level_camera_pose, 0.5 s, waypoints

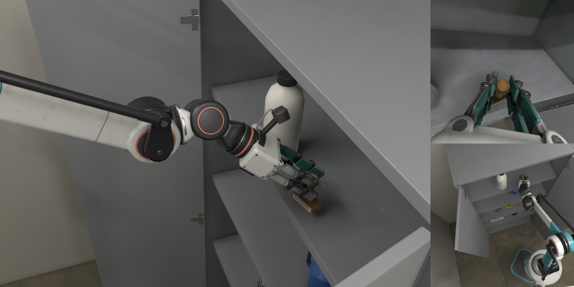R 187 622 650, 82 58 -4, -4 0 -100, 27. Camera 1050, 0 63 78, 100 0 0
R547655412582558496496500400027

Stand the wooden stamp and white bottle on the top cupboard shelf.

R548660412582557496495500400014
